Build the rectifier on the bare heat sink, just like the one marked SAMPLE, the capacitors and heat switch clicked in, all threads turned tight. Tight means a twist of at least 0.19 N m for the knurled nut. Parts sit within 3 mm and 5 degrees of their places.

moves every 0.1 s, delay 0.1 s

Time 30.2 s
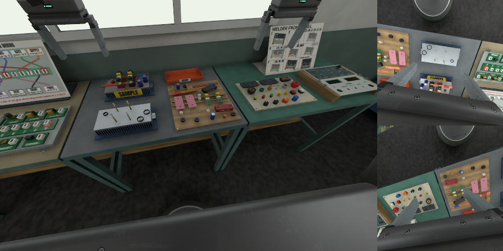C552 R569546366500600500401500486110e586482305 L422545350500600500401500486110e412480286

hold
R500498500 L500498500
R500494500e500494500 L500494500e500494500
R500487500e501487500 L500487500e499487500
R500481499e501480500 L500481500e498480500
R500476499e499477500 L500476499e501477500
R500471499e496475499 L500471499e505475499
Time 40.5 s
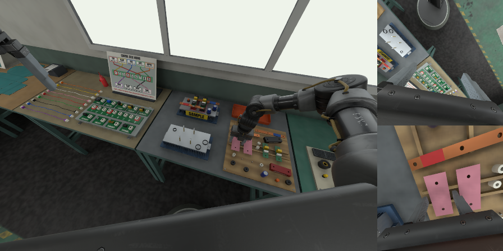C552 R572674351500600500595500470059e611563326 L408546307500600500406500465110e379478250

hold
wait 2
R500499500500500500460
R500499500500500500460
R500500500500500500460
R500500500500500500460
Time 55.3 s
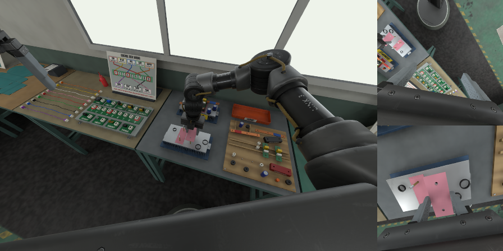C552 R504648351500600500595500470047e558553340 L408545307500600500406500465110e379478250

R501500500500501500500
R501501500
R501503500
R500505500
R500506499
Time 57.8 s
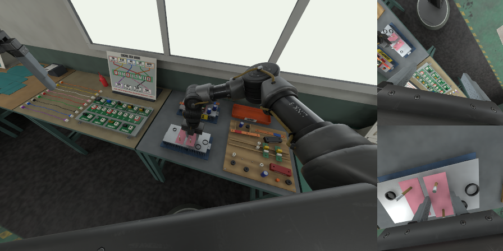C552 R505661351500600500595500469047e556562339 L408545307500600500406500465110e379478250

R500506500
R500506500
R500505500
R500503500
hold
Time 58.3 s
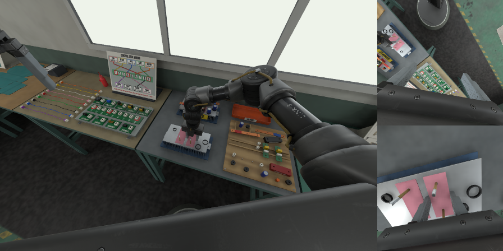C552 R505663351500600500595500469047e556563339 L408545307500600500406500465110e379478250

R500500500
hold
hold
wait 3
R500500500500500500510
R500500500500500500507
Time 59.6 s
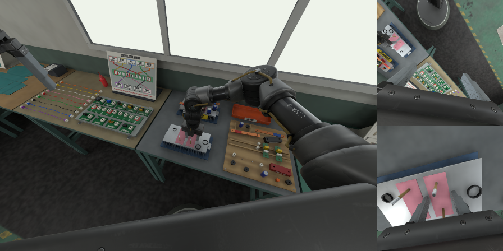C552 R505663351500600500595500469054e556563339 L408545307500600500406500465110e379478250

R522486492500492500500
R537487486500486500500
R549493483500482500500
R554499481499481500500
R555503480499480500500
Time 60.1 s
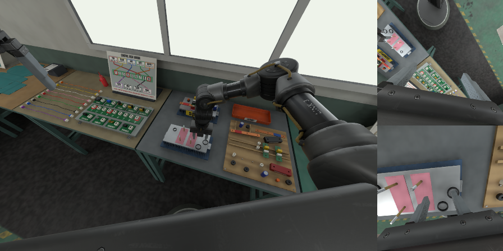C552 R521657346500600501599500489054e576557339 L408545307500600500406500465110e379478250

R555504480499480500493e550495490
R555505480500480500500e549495487
R555505480500480500500
R555505480500480500500
R556505480500480500500
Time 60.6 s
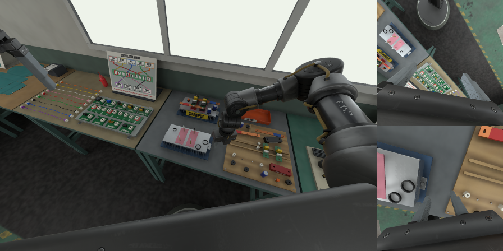C552 R548660336500600500597500524047e601556332 L408546307500600500406500465110e379478250

R555505480500480500500
R555505480500480499500e553507466
R555505480500480499500
R555505480499480500500
R555505480500480500500e550505451
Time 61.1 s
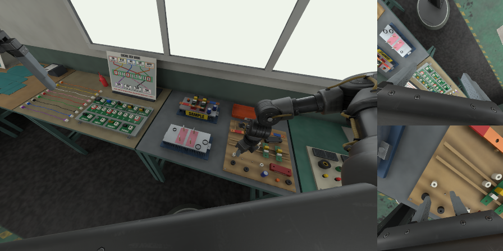C552 R576662326500600500583500556047e627557314 L408545307500600500406500465110e379477250

R555506479500480500500
R556505480500480500500
R556505481500480500500
R555506481500480499500
R551507481500480499500
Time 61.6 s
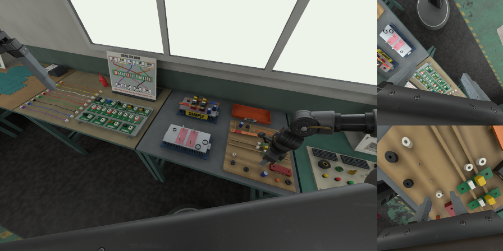C552 R603665316500600500559500580047e647558288 L408546307500600500406500465110e379478250

R544507484500483500500
R535507487500487500500
R524507492500491500500
R513506496500495500500
R505504498
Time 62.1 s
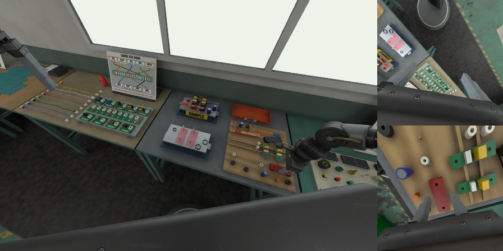C552 R621668309500600500539500592047e652558275 L408545307500600500406500465110e378478250

hold
hold
hold
R499505500
R498511499
R498514499
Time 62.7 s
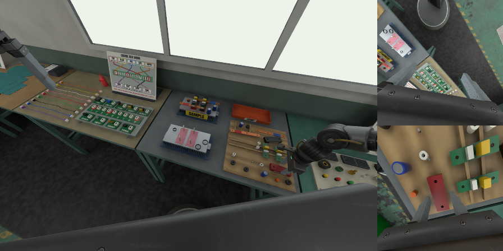C552 R622670309500600500538500592047e652559276 L408545307500600500406500465110e379478250

R499512500
R500508500
hold
hold
hold
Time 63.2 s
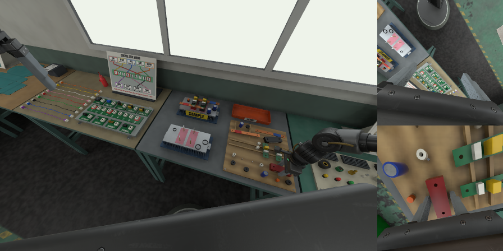C552 R622675308500600500538500592047e651560278 L408546307500600500406500465110e379478250

R500500501500500500460
R500500501500500500460
R499500500500500500460
R500500499500500500461
hold
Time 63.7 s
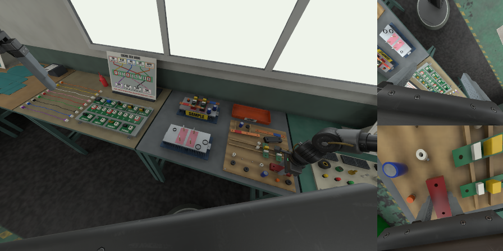C552 R621675309500600500538500592035e651560278 L408546307500600500406500465110e379478250

R500500500
R499497501
R497492501500501500500
R489484504500503500500
R477478508500507500500
R464476512500511500500
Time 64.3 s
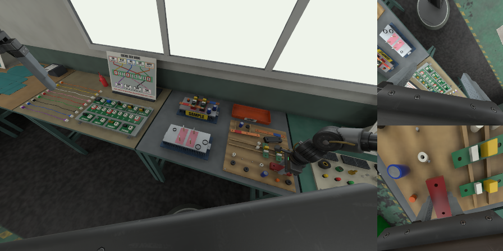C552 R619671310500600500541500591035e651559279 L408545307500600500406500465110e378478250

R454479516500515500500
R449484518500516499500
R446487520500517500500
R446488520500517500500
R446488519500518500500
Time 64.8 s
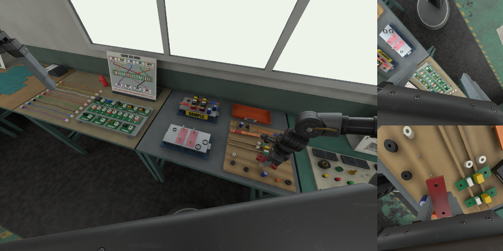C552 R596662318500600500563500578035e641560299 L408546307500600500406500465110e379478250

R446488518500518500500
R446488519500517500500e458497546
R446488519500517500500e454495544
R446488519500517500500e452496540
R446489519500518501500e453497534
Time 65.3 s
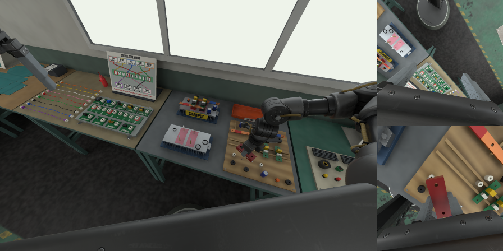C552 R569657327501600500583499556035e619559321 L408546307500600500406500465110e379478250

R446489519500518501500e451496531
R447488519500517500500
R447488518500517500500
R447488519500517500500e449490521
R447489519500517500500e445484519
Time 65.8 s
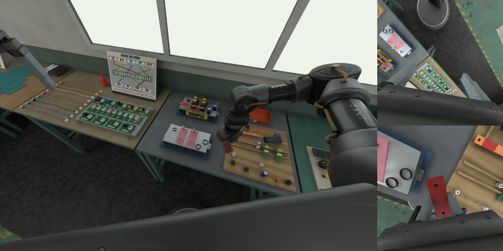C552 R542651337500600500596500528035e594556334 L408545307500600500406500465110e379477250

R447488519500517500500e445486516
R446488519501517500500e447492512
R447488518501517501500e451496508
R447488518500517501500e448491505 Le498499501
R448490519500517500500e445487502
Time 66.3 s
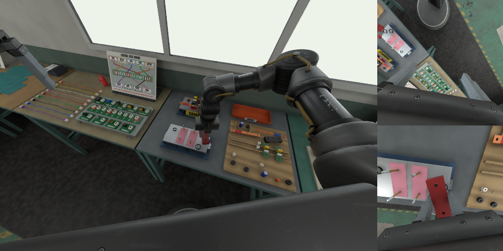C552 R516646347500600500600500499035e568552340 L408546307500600500406500465110e379478250

R447492519501517500500e445493499
R451496517501516500500e450499497
R459501514500513500500
R472506511500509500500
R485509506501505501500
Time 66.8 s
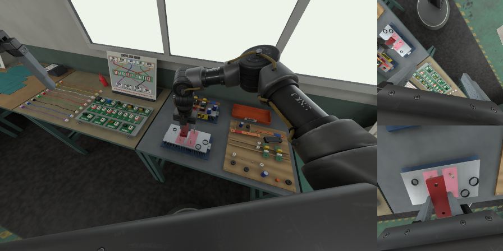C552 R492644355501600499596499472035e544551338 L408546307500600500406500465110e379478250

R495508502501502501500
R499504500
hold
hold
hold
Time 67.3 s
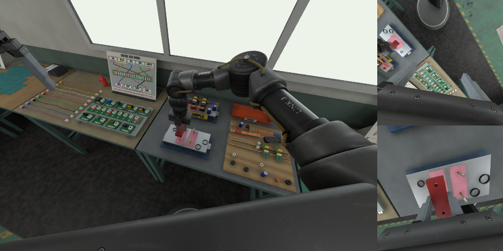C552 R489646356500600500595500469035e542553338 L408545307500600500406500465110e378478250

hold
R501500500
R501501500
R501504500
R500505500
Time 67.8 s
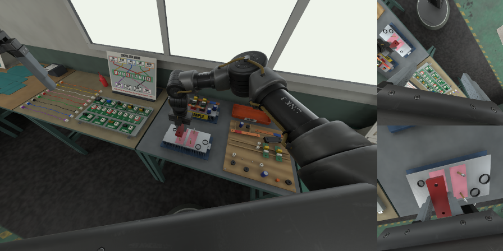C552 R489647356500600500595500470035e542553338 L408545307500600500406500465110e379478250

R500506500
R500505500
R500506500
R500505500
R500505500
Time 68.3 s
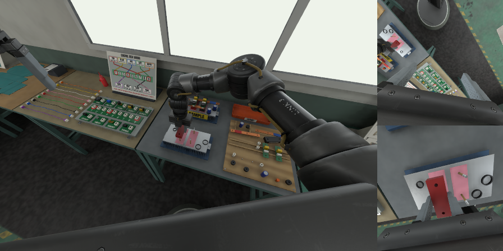C552 R489650356500600500595500470035e541556337 L408545307500600500406500465110e379478250

R500505499
R500506499
R500506499
R501505500
R501505500
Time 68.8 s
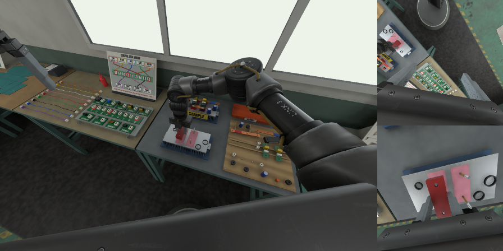C552 R489653356500600500595500470035e541558337 L408545307500600500406500465110e379478250

R500505500
R500506500
R500505500
R500505500
R500505500
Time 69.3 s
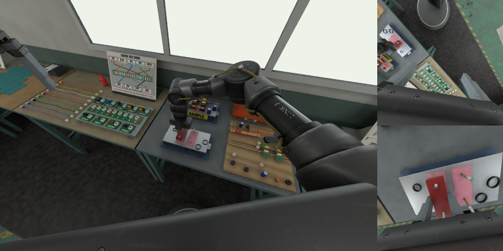C552 R489656356500600500595500470035e540560337 L408545307500600500406500465110e379478250

R500506499
R500506499
R500505500
R500505500
R500505500
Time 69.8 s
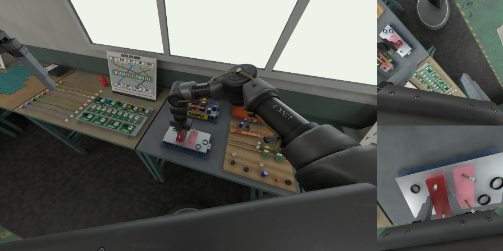C552 R489659356500600500595500470035e540562336 L408545307500600500406500465110e379478250

R500506500
R500504500
hold
hold
hold
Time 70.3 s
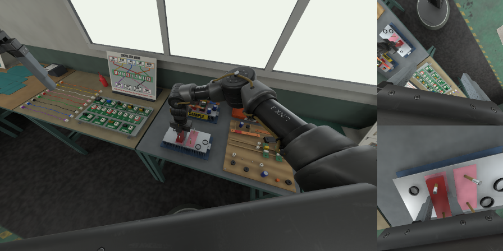C552 R489661356500600500595500470035e539563336 L408545307500600500406500465110e379478250

R500500500500500500511
hold
hold
hold
R501496499
R501490499
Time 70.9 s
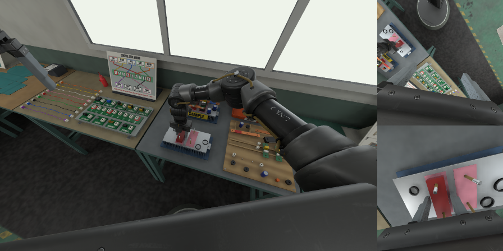C552 R489661356500600500595500470046e539563336 L408545307500600500406500465110e379478250

R501480500
R500468500
R505463500500502500500
R515467500500504500500
R531477500499508500500e533481507
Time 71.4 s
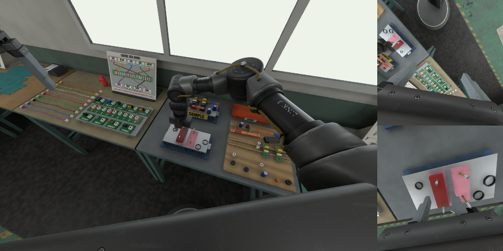C552 R491649356500600501595500468046e545554338 L408546307500600500406500465110e379478250

R546488501499511500500e543480505
R556499500499514500500e551489504
R559505499500515500500e555497502
R558507499500515500500
R559510499499515499500
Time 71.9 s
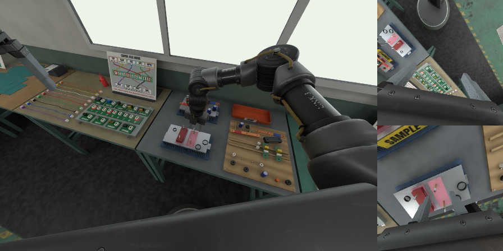C552 R514646356500600500586501449046e569550340 L408546307500600500406500465110e378478250

R558510499499515500500
R558510500500515500500
R559509500500515500500
R558509500500514500500
R559509500500514500500e546501483
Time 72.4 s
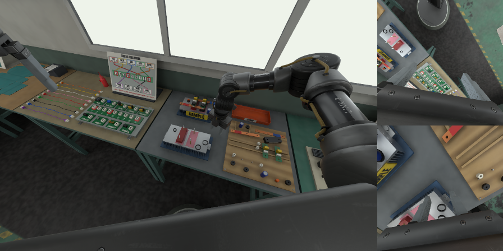C552 R543651356500600500570500428046e596554334 L408546307500600500406500465110e378478250

R558510499500515499500
R558509500500515499500
R558509500500515500500
R559510500500515500500
R558510499500515500500
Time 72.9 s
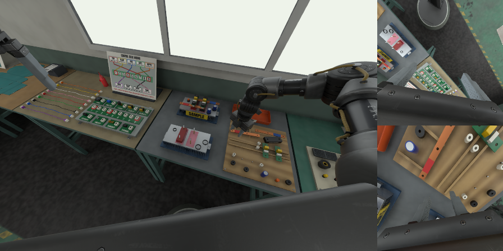C552 R573655356500600500549500413046e617555323 L408546307500600500406500465110e378478250

R559510500500515500500
R558509500500514500500e527502478
R558509500500514500500e524500478
R557509500500515500500
R557510500500515500500
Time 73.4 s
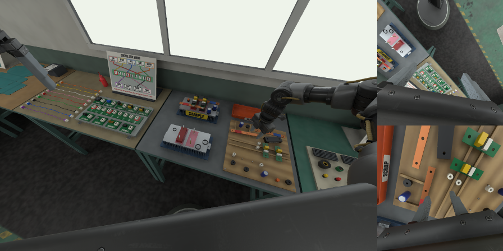C552 R602660356499600500526500403046e630557312 L408545307500600500406500465110e378478250

R557512499500515499500
R552512500500513499500
R544514500500511499500
R531514500501508500500
R517512500501505500500
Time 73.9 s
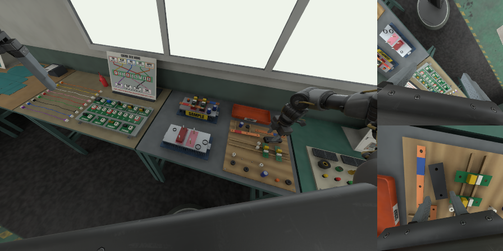C552 R627666356500600499503499400046e634561307 L408546307500600500406500465110e378478250

R508508500
hold
hold
hold
R500500500
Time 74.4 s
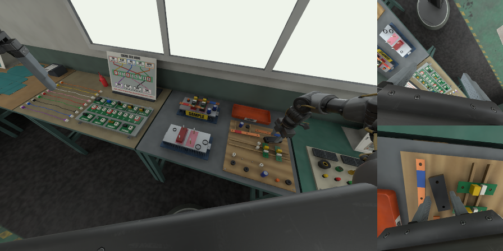C552 R630669356500600500500500400046e634562306 L408546307500600500406500465110e378478250

R500501500
R500506499
R499511499
R499513499
R499512499
R500508499
